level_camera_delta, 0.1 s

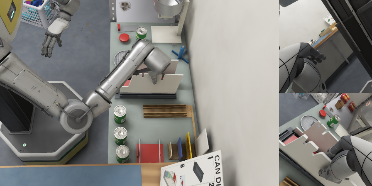R 118 1035 648, 16 97 -19, -7 20 98, 1, tips 17 41 134, 26 58 136, 7 57 135, -11 47 60. L -363 1099 849, -17 89 -42, 33 45 83, 104, tips 9 10 133, 25 -112 135, 7 -113 135, -11 -113 131. Base. Camera 1188, 4 87 49, 100 -5 0

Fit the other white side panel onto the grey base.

R500505501500500500499t502516494i498492497m500494497r500500500 L500500500500500500500m500500500r500500500 B500500500
